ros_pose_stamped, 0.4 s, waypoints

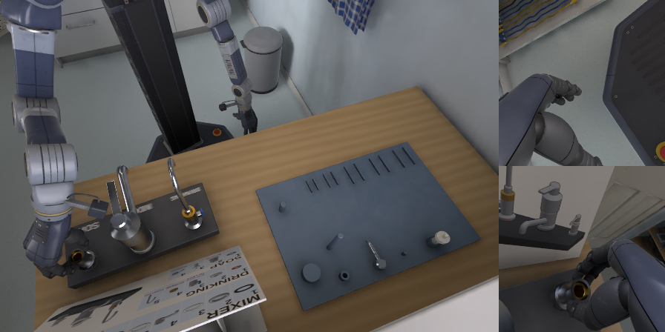R 481 -426 886, -1 0 -100, 51 -86 -1, 24, tips 16 27 124, 24 66 125, 6 67 124, -10 43 56, -22 42 51. L 82 239 436, -49 0 -87, -87 0 49, 96, tips 15 12 123, 21 -106 124, 4 -106 125, -13 -107 122, -28 -104 102. Base. Camera 803 -199 1505, -42 28 -86, 57 82 0
right_pose: {position: {x: 0.4806, y: -0.4261, z: 0.8857}, orientation: {x: -0.964, y: -0.265, z: 0.002, w: 0.003}}
right_gripper: {position: 0.0244}
right_thumb: {thumb_x: 0.0155, thumb_y: 0.0269, thumb_z: 0.1240}
right_index: {index_x: 0.0239, index_y: 0.0657, index_z: 0.1251}
right_middle: {middle_x: 0.0062, middle_y: 0.0670, middle_z: 0.1245}
right_ring: {ring_x: -0.0100, ring_y: 0.0433, ring_z: 0.0557}
right_little: {little_x: -0.0219, little_y: 0.0418, little_z: 0.0511}
left_pose: {position: {x: 0.0819, y: 0.2394, z: 0.4356}, orientation: {x: 0.684, y: -0.684, z: -0.179, w: 0.178}}
left_gripper: {position: 0.0960}
left_thumb: {thumb_x: 0.0150, thumb_y: 0.0120, thumb_z: 0.1231}
left_index: {index_x: 0.0211, index_y: -0.1057, index_z: 0.1242}
left_middle: {middle_x: 0.0040, middle_y: -0.1062, middle_z: 0.1253}
left_ring: {ring_x: -0.0126, ring_y: -0.1069, ring_z: 0.1215}
left_little: {little_x: -0.0282, little_y: -0.1044, little_z: 0.1022}
base: {forward: 0.0000, left: 0.0000, turn_left: 0.000}

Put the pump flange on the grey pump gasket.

right_pose: {position: {x: 0.4826, y: -0.4259, z: 0.8866}, orientation: {x: -1.000, y: 0.001, z: 0.002, w: 0.001}}
right_gripper: {position: 0.0097}
right_thumb: {thumb_x: 0.0213, thumb_y: 0.0532, thumb_z: 0.1148}
right_index: {index_x: 0.0214, index_y: 0.0521, index_z: 0.1207}
right_middle: {middle_x: 0.0064, middle_y: 0.0556, middle_z: 0.1207}
right_ring: {ring_x: -0.0104, ring_y: 0.0429, ring_z: 0.0557}
right_little: {little_x: -0.0215, little_y: 0.0417, little_z: 0.0512}
left_pose: {position: {x: 0.0821, y: 0.2393, z: 0.4355}, orientation: {x: 0.684, y: -0.685, z: -0.178, w: 0.178}}
base: {forward: 0.0001, left: 0.0001, turn_left: 0.000}
